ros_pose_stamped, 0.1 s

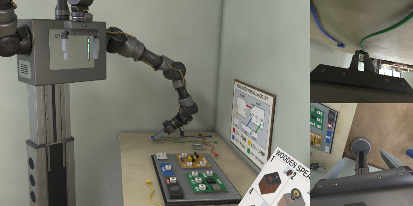R 373 -101 544, 0 0 -100, 0 -100 0, 110. L 72 567 28, -54 -57 -62, 72 -69 0, 15. Base. Camera 1452 -747 640, -71 67 -21, 68 73 2
right_pose: {position: {x: 0.3733, y: -0.1011, z: 0.5444}, orientation: {x: -1.000, y: 0.000, z: 0.001, w: 0.000}}
right_gripper: {position: 0.1100}
left_pose: {position: {x: 0.0716, y: 0.5670, z: 0.0283}, orientation: {x: 0.826, y: 0.354, z: -0.403, w: 0.172}}
left_gripper: {position: 0.0147}
base: {forward: 0.0000, left: 0.0000, turn_left: 0.000}

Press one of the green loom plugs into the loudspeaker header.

right_pose: {position: {x: 0.3730, y: -0.1016, z: 0.5445}, orientation: {x: -1.000, y: 0.000, z: 0.000, w: 0.000}}
left_pose: {position: {x: 0.0697, y: 0.5668, z: 0.0661}, orientation: {x: 0.825, y: 0.354, z: -0.404, w: 0.173}}
left_gripper: {position: 0.0003}
